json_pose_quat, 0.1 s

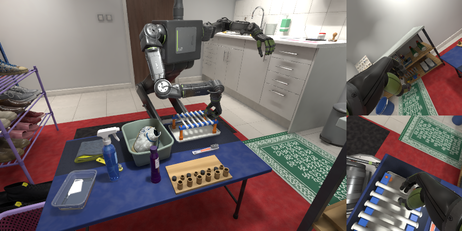R 325 -5 106, -44 -35 -82, 28 81 -51, 21, tips 15 29 125, 24 65 126, 6 65 126, -10 40 64, -22 41 57. L 394 411 446, 36 -14 -92, -85 35 -39, 30, tips 15 -24 124, 21 -69 126, 4 -70 125, -13 -71 121, -27 -72 110. Base. Camera 980 -777 631, -70 54 -47, 61 79 0
{"right": {"position": [0.325, -0.005, 0.106], "rotation": [0.189, -0.199, -0.934, 0.230], "gripper": 0.021, "thumb": [0.015, 0.029, 0.125], "index": [0.024, 0.065, 0.126], "middle": [0.006, 0.065, 0.126], "ring": [-0.010, 0.040, 0.064], "little": [-0.022, 0.041, 0.057]}, "left": {"position": [0.394, 0.411, 0.446], "rotation": [0.115, -0.548, 0.813, -0.161], "gripper": 0.030, "thumb": [0.015, -0.024, 0.124], "index": [0.021, -0.069, 0.126], "middle": [0.004, -0.070, 0.125], "ring": [-0.013, -0.071, 0.121], "little": [-0.027, -0.072, 0.110]}, "base": [0.000, 0.000, 0.000]}

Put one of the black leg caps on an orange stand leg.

{"right": {"position": [0.328, -0.002, 0.135], "thumb": [0.015, 0.028, 0.125], "index": [0.024, 0.064, 0.126], "ring": [-0.010, 0.040, 0.066], "little": [-0.022, 0.041, 0.058]}, "left": {"position": [0.394, 0.412, 0.446], "gripper": 0.031, "index": [0.021, -0.070, 0.126], "middle": [0.004, -0.070, 0.126]}}
